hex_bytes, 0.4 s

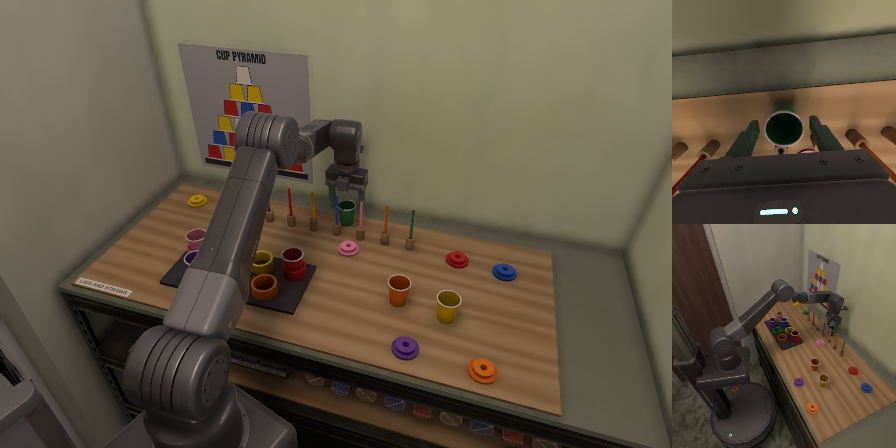R 25 758 1100, 0 100 0, 95 0 -32, 72. Base. Camera 826, 0 60 80, 100 1 0

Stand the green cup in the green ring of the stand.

7FF801804800800800978800800800
